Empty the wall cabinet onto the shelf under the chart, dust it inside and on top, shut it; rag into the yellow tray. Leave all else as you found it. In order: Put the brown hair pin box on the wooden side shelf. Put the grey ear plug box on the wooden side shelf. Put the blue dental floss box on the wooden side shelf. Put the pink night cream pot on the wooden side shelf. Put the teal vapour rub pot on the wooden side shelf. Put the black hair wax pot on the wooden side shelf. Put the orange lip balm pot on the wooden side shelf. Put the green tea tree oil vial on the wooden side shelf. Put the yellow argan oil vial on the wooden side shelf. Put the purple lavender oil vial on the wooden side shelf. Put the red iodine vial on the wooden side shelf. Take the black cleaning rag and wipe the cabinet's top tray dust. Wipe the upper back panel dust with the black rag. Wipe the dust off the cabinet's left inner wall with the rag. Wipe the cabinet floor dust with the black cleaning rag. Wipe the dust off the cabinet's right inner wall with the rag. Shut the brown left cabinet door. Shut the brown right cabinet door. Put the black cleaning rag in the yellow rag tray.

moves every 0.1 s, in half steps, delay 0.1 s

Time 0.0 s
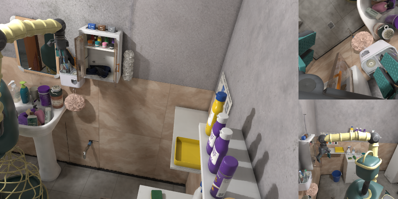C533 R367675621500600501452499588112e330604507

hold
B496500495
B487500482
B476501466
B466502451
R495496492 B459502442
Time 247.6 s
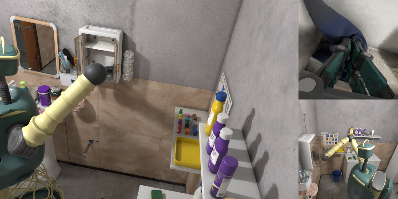C533 R449705660567509574506400507005e443641518

R508542509488496510500
R509524521493490507500
R511508531498486504500
R510490527502488499500
R508474516508492495500
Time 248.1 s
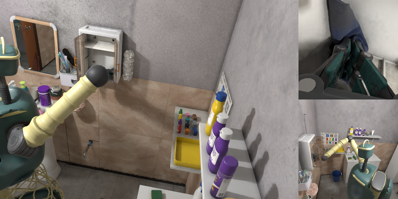C533 R450712665561518578511402514005e445644519

R507452507515496490500
R506440501520500487500
R500448500517500489500
R492464503511500491500
R482472505
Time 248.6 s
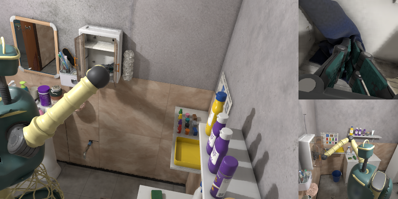C533 R450700666559503581502400502005e447645517

R476470504
R481452503
R494436502
R507440500498500501500
R515458497
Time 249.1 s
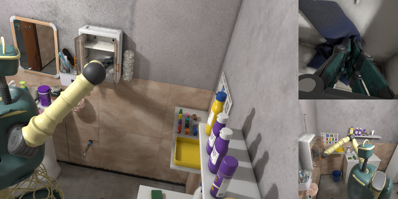C533 R446688666560501580501400501005e442639515

R522478497
R525494498
R518500498
R509500499
hold
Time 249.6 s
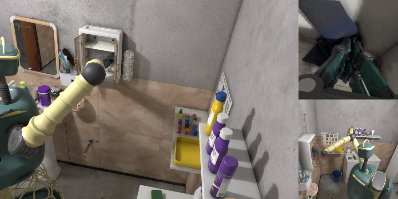C533 R450684666559502581501400502005e442638511

hold
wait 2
R506500491502506499500
R504500481502510499500
R503498472502514499500
R504494469503516498500
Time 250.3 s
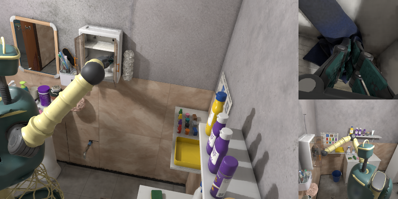C533 R450684663562501578501400501005e441637511

R504478481508514495500
R506460491514508488500
R508450497518504483500
R507450500520500482500
R509466511515496486500
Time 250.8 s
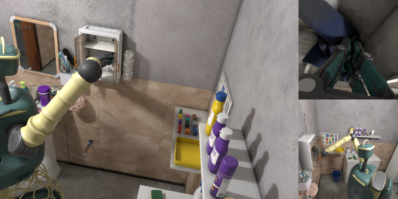C533 R449675660567488574492401491005e438634511

R512484521507490493500
R511494524503490498500
R511498517502492499500
R506500498502502499500
R506502480502510499500
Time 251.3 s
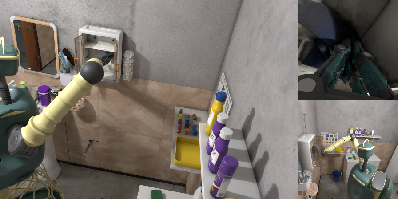C533 R450671664561481577489402485005e440636511

R503510476497512502500
R504522481493510507500
R507540488487508513500
R508554497482504517500
R508550504481500515500
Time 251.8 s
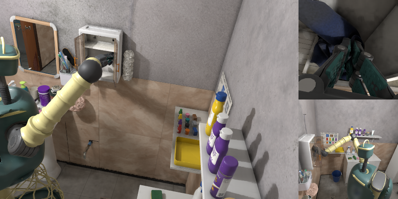C533 R449677660567490574494400493005e438634511

R508538509486496512500
R510522519493490507500
R511508531497486502500
R510490527503488498500
R510474515510492493500
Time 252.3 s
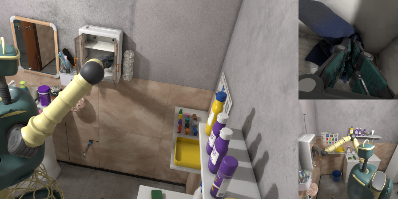C533 R450683665561500579500400500005e440636511

R509456506518496488500
R508448502521500484500
R507456500517502486500
R506470501513502491500
R507484500
